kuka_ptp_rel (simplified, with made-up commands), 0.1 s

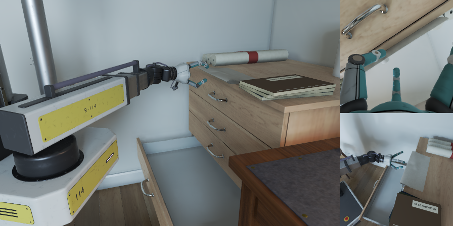R joints -77 58 58 -81 -39 55, 363 694 859, 78 62 -10, -23 43 87, 106, tips 0 -35 146, 98 57 126, -31 18 147. Torso joints 402. Camera 462 -471 1100, -20 91 -35, 98 21 -2

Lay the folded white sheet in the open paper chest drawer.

PTP_REL {A1 0.00, A2 0.3, A3 0.3, A4 -0.57, A5 0.01, A6 0.46}
GRIP(105.8)
SET_torso({t1 -1.8})
